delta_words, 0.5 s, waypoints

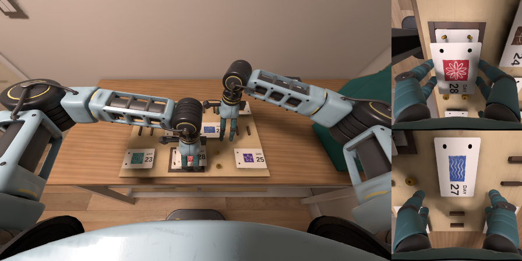R 115 460 339, 0 100 0, -1 0 100, 112, tips 19 -65 131, 19 65 131, -19 65 131, -19 -66 131. L -17 476 210, 0 100 0, 0 0 100, 72, tips 19 43 131, 19 -46 131, -19 -45 131, -19 44 131. Base. Head 0 56. Camera 535, 0 83 56, 100 0 0

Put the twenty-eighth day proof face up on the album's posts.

R right 0 tipaway 0i500500500m500500500r500500500 L left 16 down 3 away 1 cw 1 close 15t500491500i500515500m500514500r500488500 B500500500
